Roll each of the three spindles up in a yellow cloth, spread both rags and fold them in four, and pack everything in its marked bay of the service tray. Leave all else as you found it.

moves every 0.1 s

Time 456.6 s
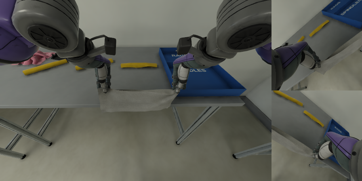C546 R534561311500599485497515599000t514536626i521550625m504552626r488547622e607515269 L472561311499599485495485401000t515464626i521450626m504449625r488453622e397513276 E500546

R500517501e499503501 L500517501
R500519502 L500520503
R500517507 L500518507
R500514512 L500513511
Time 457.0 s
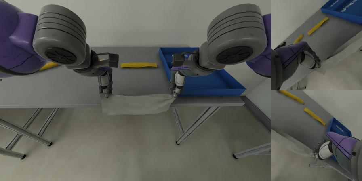C546 R534568312500599485497515599000t514536626i521550625m504552626r488547622e607517270 L472569312499599485495485401000t515464626i521450626m504449625r488453622e397517277 E500546

R500510517 L500509517
R500506520499500500500 L500506521499500500500
R500504522 L500505522e505501505
R500505523 L500505522e505502505
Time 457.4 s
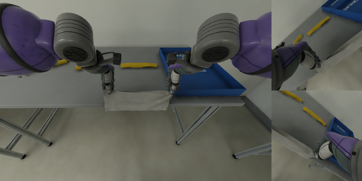C546 R534572320501599483497517599000t514536626i521550625m504552626r488547622e605519273 L472572320499599483495483402000t515464626i521450626m504449625r488453622e399519280 E500546

R500507521499500500500 L500506521499500500500e504504505
R500509521 L500509521e506504506
R500511520499500500500 L500511520499500500500
R500512519499500500500 L500512519499500500500
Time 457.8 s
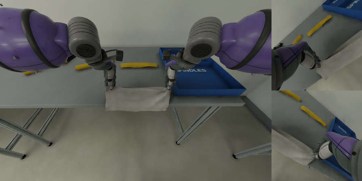C546 R534575329501598482497518598000t514536626i521550625m504552626r488547622e601520277 L472575329499598482495482402000t515464626i521450626m504449625r488453622e402521282 E500546

R500512519498500500500 L500512519498500500500
R500512520 L500512520
R500512520499500500500 L500512520499500500500
R500512520499500500500e490503509 L500512520499500500500
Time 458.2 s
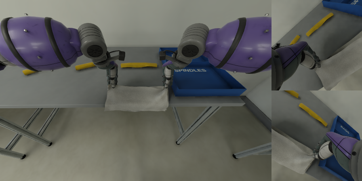C546 R534580337501598479497521598000t514536626i521550625m504552626r488547622e598523281 L472580337498598479495479402000t515464626i521450626m504449625r488453622e405524285 E500546

R500511520499500500500e488502510 L500511520498500499500
R500511520498500500500 L500511519
R500511520498500500500 L500511520499500500500
R500510520499500500500 L500511521499500501500
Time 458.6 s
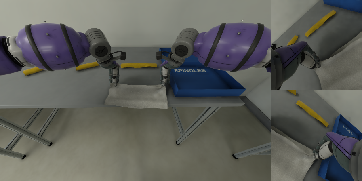C546 R534586346501597476497524597000t514536626i521550625m504552626r488547622e593525285 L472586345499597476495476403000t515464626i521450626m504449625r488453622e410527288 E500546

R500509521499500500500 L500509521499500500500
R500508521499500500500 L500508521499500500500
R500507521499500500500 L500507521499500500500
R500505521499500500500 L500505521499500500500
